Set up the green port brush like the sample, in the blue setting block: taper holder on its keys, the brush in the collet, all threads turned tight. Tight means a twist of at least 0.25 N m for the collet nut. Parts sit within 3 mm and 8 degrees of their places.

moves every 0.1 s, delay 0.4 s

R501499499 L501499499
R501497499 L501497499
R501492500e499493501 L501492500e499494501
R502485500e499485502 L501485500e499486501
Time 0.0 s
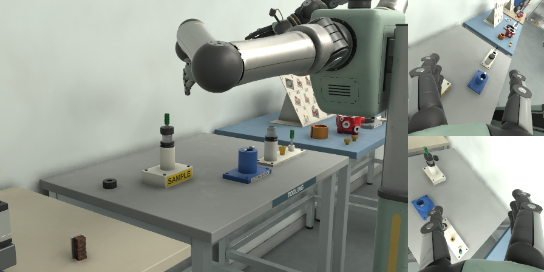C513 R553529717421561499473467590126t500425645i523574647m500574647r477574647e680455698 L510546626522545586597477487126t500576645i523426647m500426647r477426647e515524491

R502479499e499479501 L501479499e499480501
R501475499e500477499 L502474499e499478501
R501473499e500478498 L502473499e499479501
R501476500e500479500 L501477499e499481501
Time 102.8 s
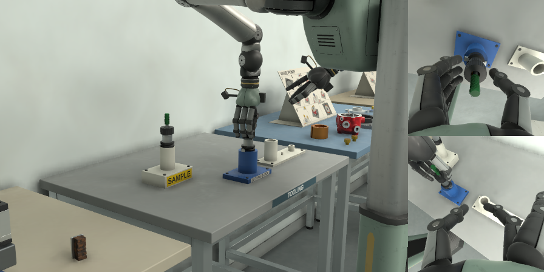C513 R583570685427568501502500600028t500477644i523603629m500522646r477602630e709504675 L542592652500600500523500597051t500535645i523466646m500466647r477467647e494482609

L499499499501445500500
L500499498500445500500e498508497
L499500498500446500500e501500501
L499500499501445500500
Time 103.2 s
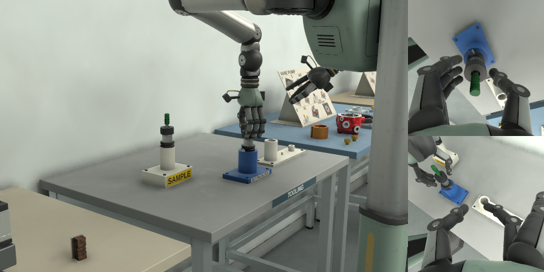C513 R583570685427568501502500600028t500477644i523603629m500522646r477602630e709504675 L542592652500600500444500583051t500535645i523466646m500466647r477467647e492488607

L500499498501445500500e499501499
L500499497500446499500t500499500i500501500m500501500r500501500e500498500
L499499498500446499500t500496500i500504500m500504500r500504500
L499499498500445500500t500495500i500505500m500505500r500505500e500500500
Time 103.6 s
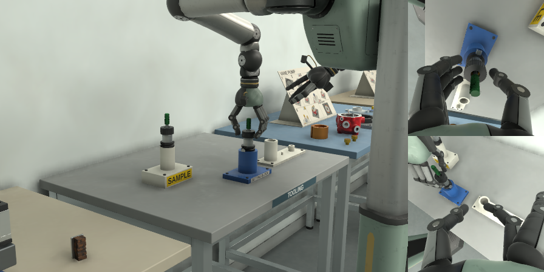C513 R583570685427568501502500600028t500477644i523603629m500522646r477602630e709504675 L541592652500600500401500513051t500535645i523466646m500466647r477467647e492491606

L500500497500445500500t500495500i500505500m500505500r500505500e502497503
L501499497501445500500t500495500i500505500m500505500r500505500e500501500
L500499497501446500500t500495500i500505500m500500499r500505500e500499500
L500499497500446500500t500498500i500501500m500501500r500501500
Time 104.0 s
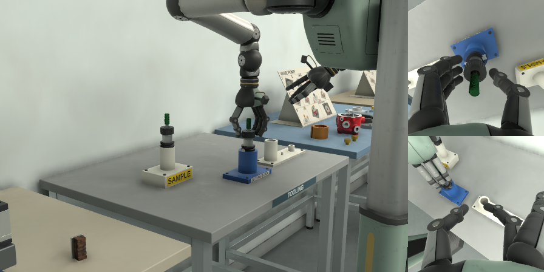C513 R583570685427568501502500600028t500477644i523603629m500522646r477602630e709504675 L541592651500600500424500435048t500534645i523468647m500468647r477469647e491490606

L500500497500463500500t500493498i500502499m500504499r500502499
L500500498500487500500t500486495i500506498m500509498r500506498
L499499498500516500500t500481493i500509497m500512497r500509497e501494502
L499499499500540500500t500484494i500507498r500507498
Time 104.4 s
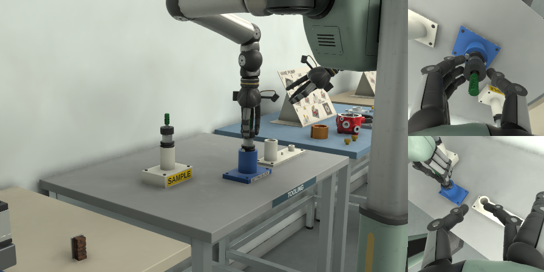C513 R583570685426568501502500600028t500477644i523603629m500522646r477602630e709504675 L542591651500600500497500400041t500528645i523474647m500470647r477474647e491491606

L498499500500552500500t500485495i500506499m500516497r500506499
L498498500500555500500t500487496i500505500r500502500e503487504
L499498500500554500500t500488497i500504500m500515498
L499499500500554500500t500489497i500503500m500512498r500500501
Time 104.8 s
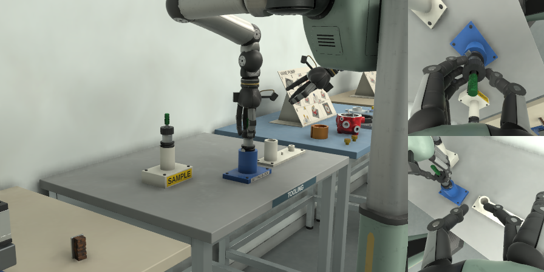C513 R583570685427568501502500600028t500477644i523603629m500522646r477602630e709505675 L542592650500600500500500400037t500524644i523478645m500469646r477481644e492490606

L499499500499555500500t500490497i500501499m500511498r500499500
L500499500499555500500t500493498i500501500m500510498r500498501
L500499500500555500500t500495499i500499500m500509499r500497501
L500499500500555500500t500496499m500508499
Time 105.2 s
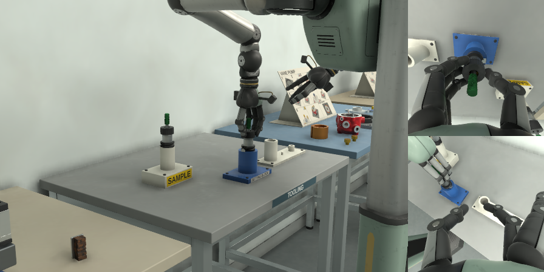C513 R583570685427568501502500600028t500477644i523603629m500522646r477602630e709504675 L541592651500600500427500432037t500524644i523479645m500470647r477482645e492485607

L500499499500554501500t500496499i500499500e509486507
L501499499500554501500t500496499
L501499500500554500500t500497499r500499500
L501499499500555500500e509486506
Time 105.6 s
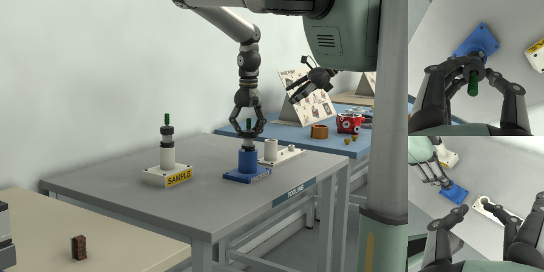C513 R583570685427568501502500600028t500477644i523603629m500522646r477602630e709504675 L541592652501600500400501509038t500525644i523478646m500469647r477480646e494480609

L501499499500555500500
L501499499500554500500t500494499i500501500m500509498r500501500
L501499499500555500500e503497502
L501499498500555500500t500493499
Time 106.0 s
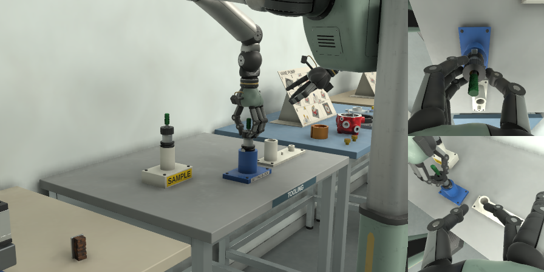C513 R583570685427568501502500600028t500477644i523603629m500522646r477602630e709504675 L542592652500600500439500580038t500525645i523478646m500470647r477479646e498474612

L500500498500554500500t500494499e503499502
L500500498500555500500t500495499m500508498e499503500
L500499497500555500500t500497499i500499500r500499500e498502499
L500499497500554500500t500498499m500507498e500500500
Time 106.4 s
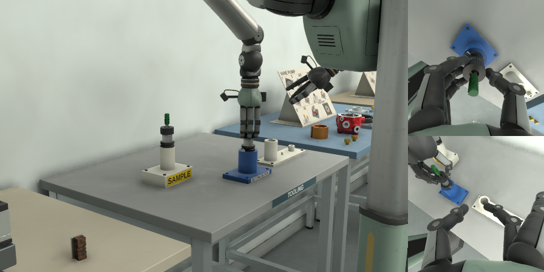C513 R583570685427568501502500600028t500477644i523603629m500522646r477602630e709504675 L542592652500600499518501598038t500525645i523478646m500470647r477479646e501471613

L500500497500554500500m500507499e500499500
L500500497500555500500t500496499e501501501
L500499497500554500500t500494499i500501500m500507499r500501500
L500499497500554500500t500493499
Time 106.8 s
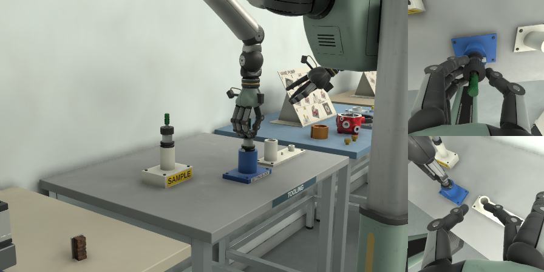C513 R583570685427568501502500600028t500477644i523603629m500522646r477602630e709504675 L542592652500600500585500553038t500526645i523478646m500470647r477479646e500471613

L499500497500554500500t500497499m500503499
L498500498500554500500t500501500i500499500m500501500r500499500
L498499498500539500500t500502500m500500499
L499499498500516500500t500502500i500498500m500499500r500498500
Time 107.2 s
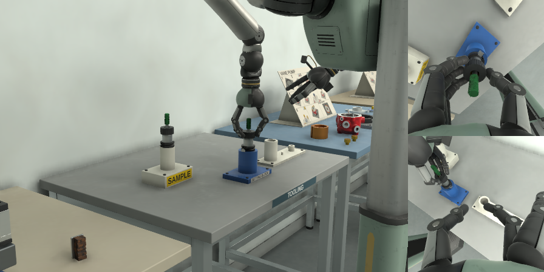C513 R583570685427568501502500600028t500477644i523603629m500522646r477602630e709504675 L542592651500600500596500473038t500526645i523478646m500470647r477479646e502468614

Li500498500r500498500
Lt500502500i500497500m500498500r500497500
Lt500506500i500493500m500495500r500493500
Lt500507500i500491501m500494500r500490501
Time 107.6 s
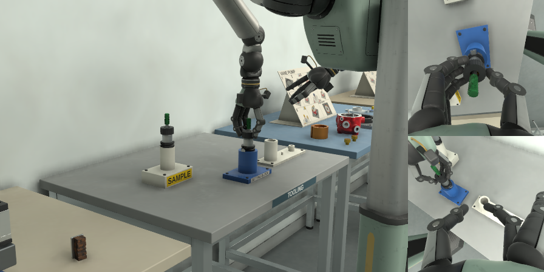C513 R583570685426568501502500600028t500477644i523603629m500522646r477602630e709504675 L542592651500600500560500420041t500528645i523478646m500469647r477478646e505464615

Lm500497500
Lm500500499
L499500499500499500500i500498500m500502500
L499500499501481500500m500503500
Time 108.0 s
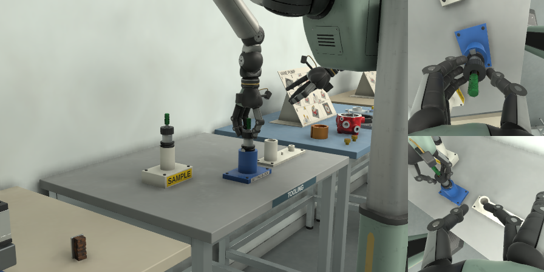C513 R583570685427568501502500600028t500477644i523603629m500522646r477602630e709504675 L542592651500600500560500420047t500531645i523473646m500466647r477474646e505464615

L500499500501459500500m500502500
L500499499500448500500
L500499499500445500500
L499500499500445500500
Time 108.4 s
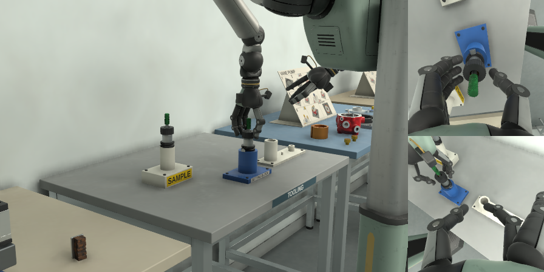C513 R583570685427568501502500600028t500477644i523603629m500522646r477602630e709504675 L542592651500600500563500423052t500535645i523467647m500465647r477467647e504465615

L499500500500445500500
L499499499501446500500e493511496
L499499499501446500500
L499499499500446500500
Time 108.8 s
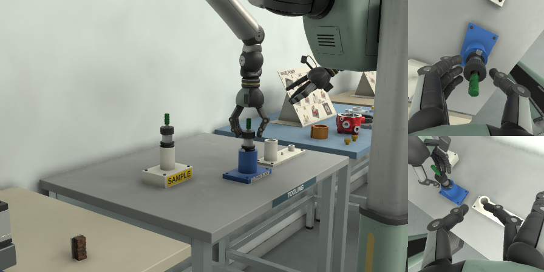C513 R583570685427568501502500600028t500477644i523603629m500522646r477602630e709504675 L542592651500600500599500490051t500535645i523467647m500466647r477467647e499472613

L500500498500445500500
L500500499501446500500
Re498501501 L499500499501445500500e495513496
L499500498500446500500
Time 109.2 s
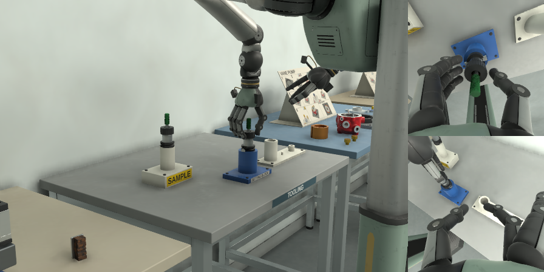C513 R583570685427568501502500600028t500477644i523603629m500522646r477602630e709504675 L542592652500600500574500567051t500535645i523467647m500466647r477467647e496478611

L499499498500446500500
L499499498500446500500
L499500499501445500500e498511498
L500500499501446500500
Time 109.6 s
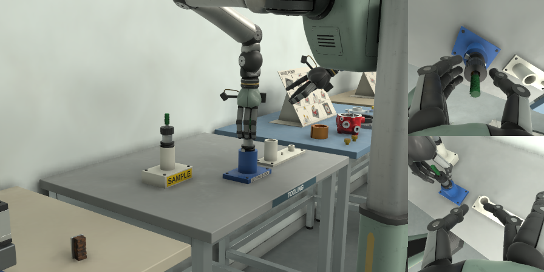C513 R583570685427568501502500600028t500477644i523603629m500522646r477602630e709504675 L542592652500600500500500600051t500535645i523467647m500466647r477467647e494484609

L500499498500445500500
L499499498500445500500e500503500
L499500498501445500500e500499500
L500499499501446500500e501499501
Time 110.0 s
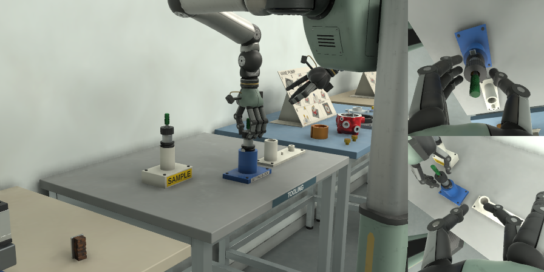C513 R583570685427568501502500600028t500477644i523603629m500522646r477602630e709504675 L541592652500600500426500567051t500535645i523467647m500466647r477467647e492489607

L500499498500445499500t500499500i500501500m500501500r500502500e500498500
L499499497500445499500t500495500i500504500m500505500r500505500
L499499497501446500500i500505500r500506500e500500500
L500500497501445500500t500495500i500505500m500505500r500506500e501499501
